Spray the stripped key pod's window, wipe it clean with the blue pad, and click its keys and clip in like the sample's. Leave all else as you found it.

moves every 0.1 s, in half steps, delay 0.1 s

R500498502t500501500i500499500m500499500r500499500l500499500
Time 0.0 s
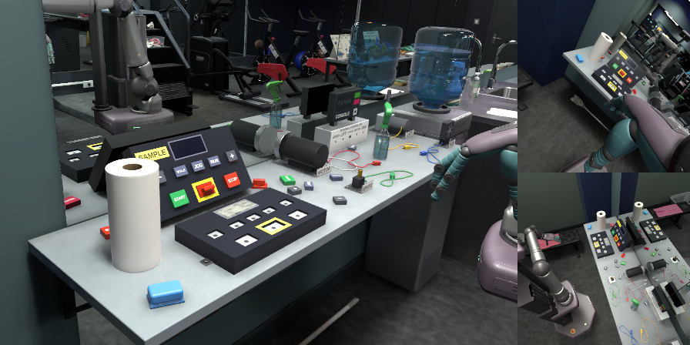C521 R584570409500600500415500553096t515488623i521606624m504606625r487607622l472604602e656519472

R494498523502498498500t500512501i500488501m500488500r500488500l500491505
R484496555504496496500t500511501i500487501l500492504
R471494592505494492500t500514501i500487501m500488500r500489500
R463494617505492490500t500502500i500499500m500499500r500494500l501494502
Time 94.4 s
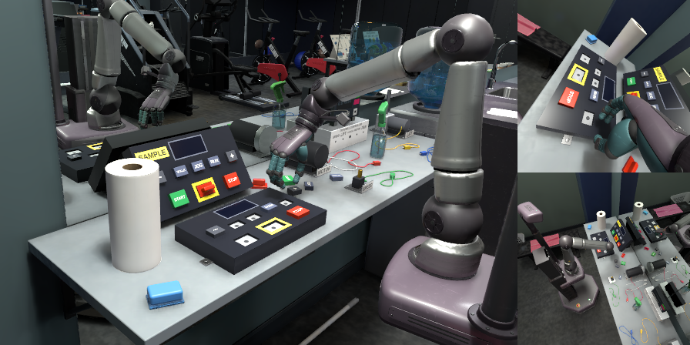C521 R523609518504600503413504450033t515525623i523572625m506572625r490540565l479539559e596517475

R564502625500556504500m500501500
R563502622498554504500
R557502610498548504500
R549502593498540504500
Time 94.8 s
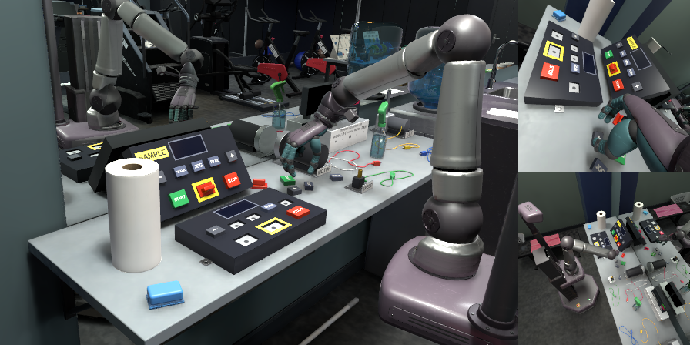C521 R533609539502600501402502479035t515522624i524572625m506572625r490540566l479539560e597517479

R535504566500530502500
R525504544502520502500
R514506525502512500500
R509508515
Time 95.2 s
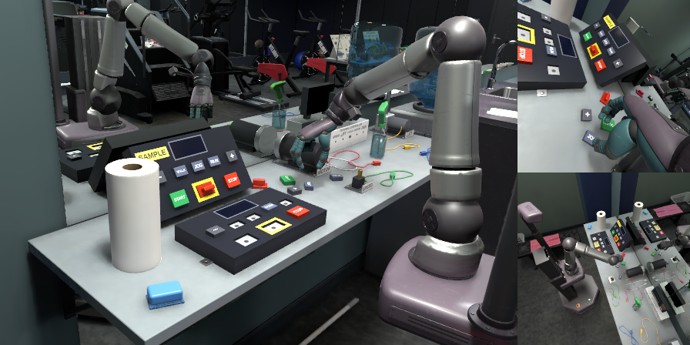C521 R540610551500600500400500498036t515522624i524572625m506572625r490540566l479539560e596518483

R505506510500504500500
hold
R502500500
hold
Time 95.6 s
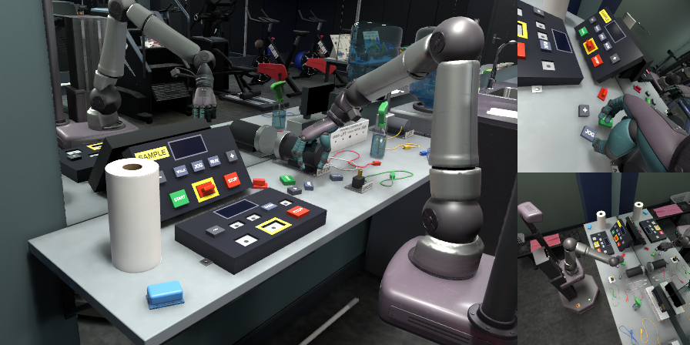C521 R541611554500600500400500501036t515522624i524572625m506572625r490540566l479539560e596519484

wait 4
R500500498
hold
hold
R500526500
R500552500
R500570502
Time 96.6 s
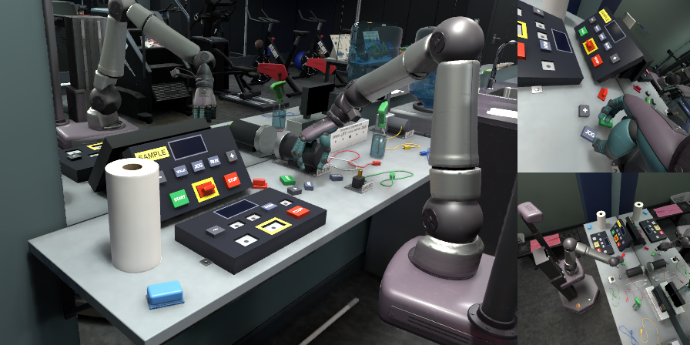C521 R540611553500600500400500501036t515522624i524572625m506572625r490540566l479539560e596519484

R500568502t500506500i500495500m500496500
R500552500
R500534498i500494500m500496500
R500518498t500505500i500494500m500496500
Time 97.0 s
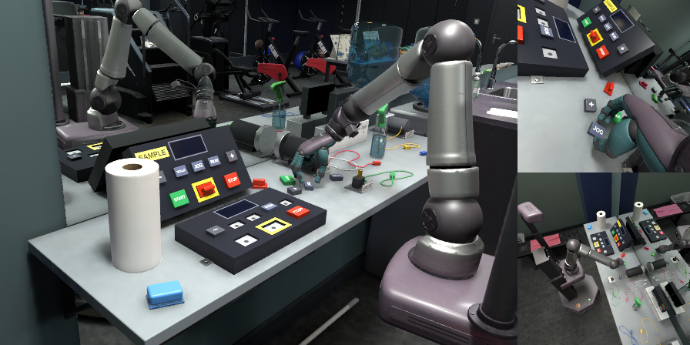C521 R540622554500600500400500501028t515526624i524568626m506569625r490540566l479539560e595520490

Rt500504500i500494500m500496500
Rt500499500i500499500m500496500
Rm500495500
Rt501505499i499496499m500499500
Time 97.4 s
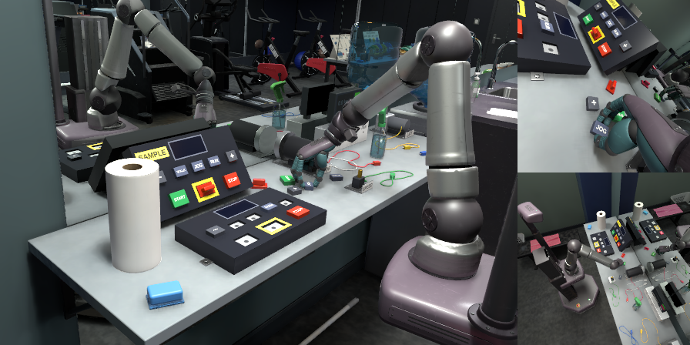C521 R540625554500600500400500501022t515528625i524564626m506566625r490540566l479539560e594521491

Rt501513497i499493498m500498499r500501498l500500498
Rt502518495i499492498m500497498r500500497
Ri499492498m500495498l501500497
Rt502515496r500500497
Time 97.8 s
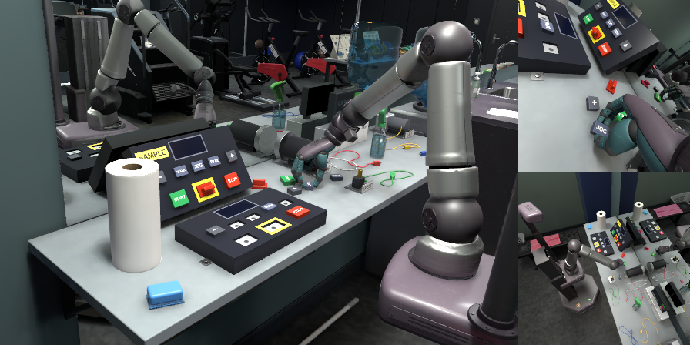C521 R540625554500600500400500501021t515528624i524563626m506565625r490541565l479539559e594521491

Ri498491497r500500497l501501498
R500484500m499494498l500500498
R500458496r499500497l500500498
R490434481500506500500
